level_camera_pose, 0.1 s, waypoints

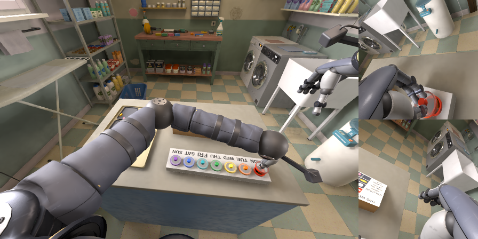R 385 216 327, 0 100 0, 34 0 94, 96, tips 15 -12 123, 21 106 124, 4 106 125, -13 107 122, -28 104 102. L 327 468 257, 0 100 0, -81 0 -59, 7, tips 14 -34 124, 24 -57 126, 6 -56 125, -10 -43 56, -22 -42 51. Base. Head 20 42. Camera 555, 0 67 74, 100 0 0
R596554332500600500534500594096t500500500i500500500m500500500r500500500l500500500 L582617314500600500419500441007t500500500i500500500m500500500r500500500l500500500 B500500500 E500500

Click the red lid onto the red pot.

L582617315500600501420500441000t503488496i499508498m500503499l501500500 B499500499 E497500
